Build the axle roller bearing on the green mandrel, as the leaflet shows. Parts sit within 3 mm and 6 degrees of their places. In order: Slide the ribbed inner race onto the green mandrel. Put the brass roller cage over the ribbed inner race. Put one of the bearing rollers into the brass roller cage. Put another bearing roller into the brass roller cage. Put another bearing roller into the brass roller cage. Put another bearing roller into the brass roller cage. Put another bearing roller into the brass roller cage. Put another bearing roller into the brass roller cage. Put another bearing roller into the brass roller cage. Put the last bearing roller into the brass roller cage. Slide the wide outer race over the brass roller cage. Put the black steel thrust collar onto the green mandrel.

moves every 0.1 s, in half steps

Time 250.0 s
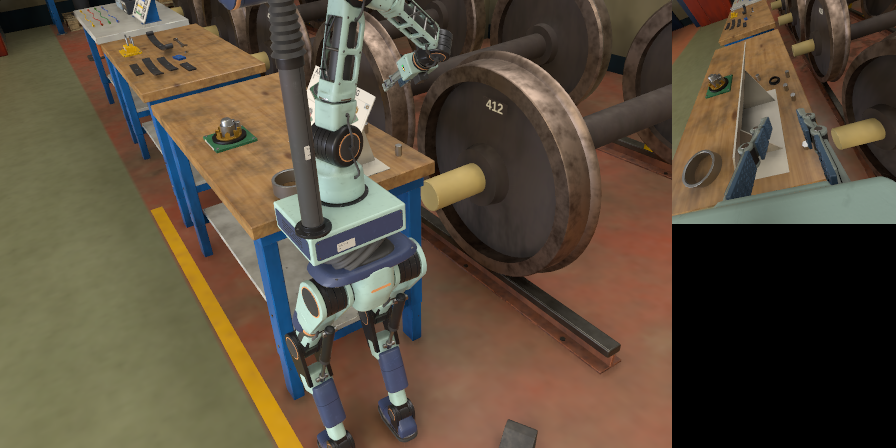C533 R540648677464558573590501544046e507553583

R534602502502508499500
R521604503502506499500
R515606504502506499500
R509608505
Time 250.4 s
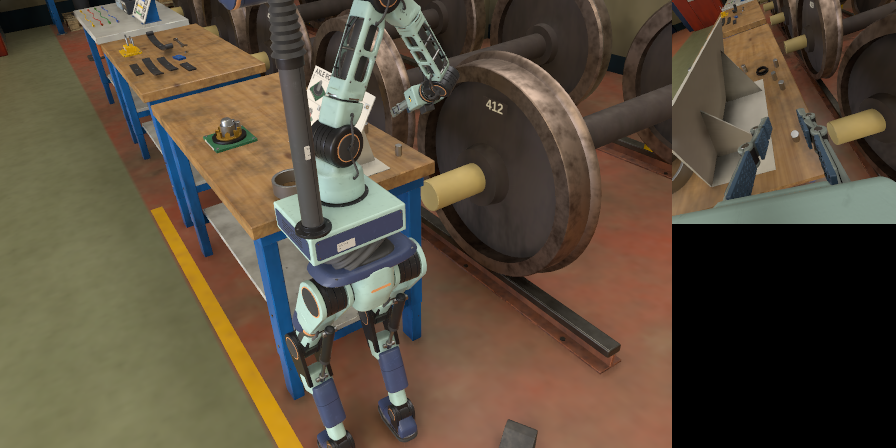C533 R544672678466557575591500541046e522560594

R505604506
R501584506
R500562504
R499538503
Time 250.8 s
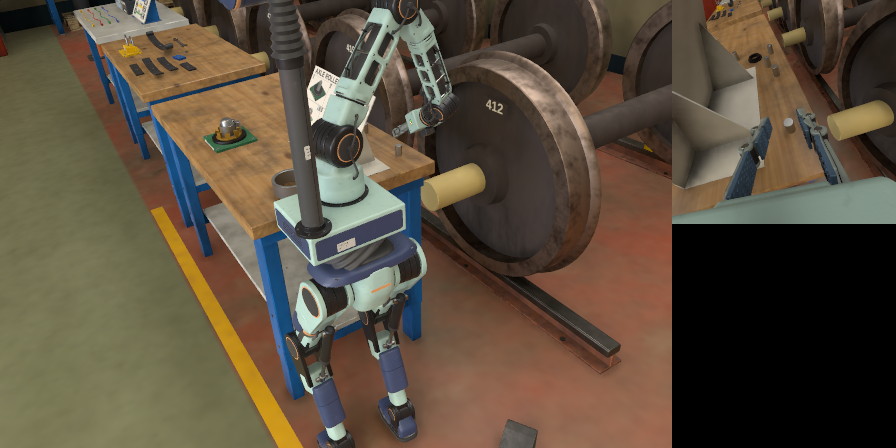C533 R544689679466557575591500541046e534570603

R500520500
R500508500500502500500
hold
hold
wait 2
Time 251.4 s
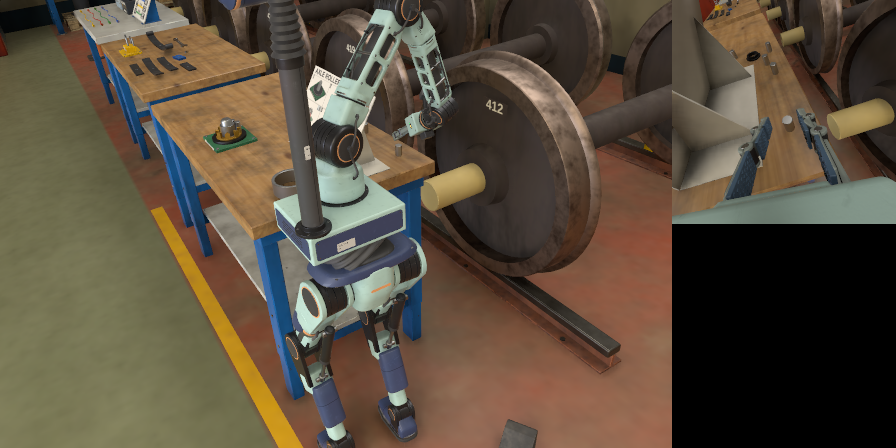C533 R544691679467557575592500540046e535571605

hold
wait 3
R495510509
R492524517
R489536525
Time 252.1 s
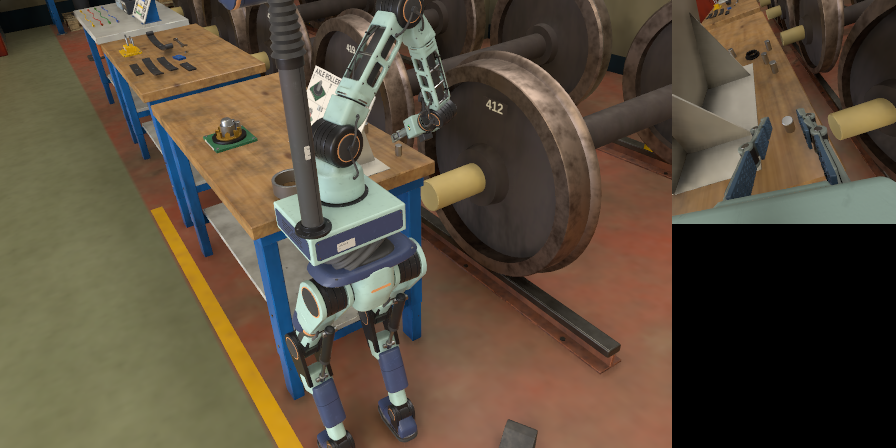C533 R543693681467557575592500540046e536573607

R490540527
R491536524
R491530519
R493522514
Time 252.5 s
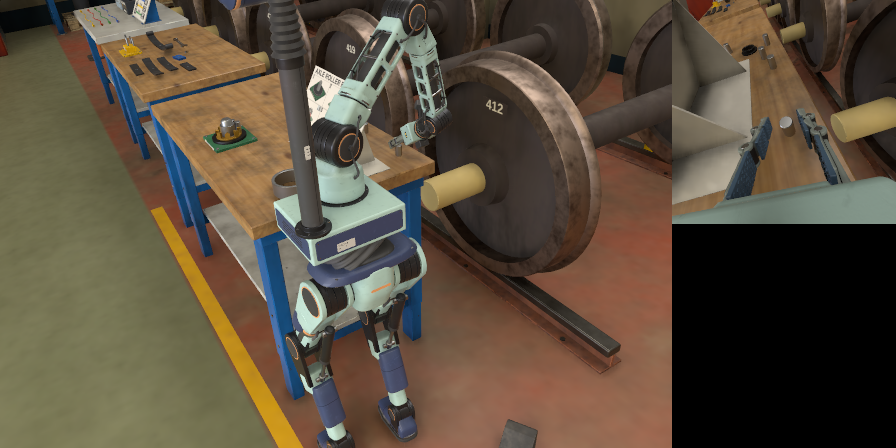C533 R541701686467557575592500540046e540579612

R497512508
hold
hold
R500500500
R501500502500500500460
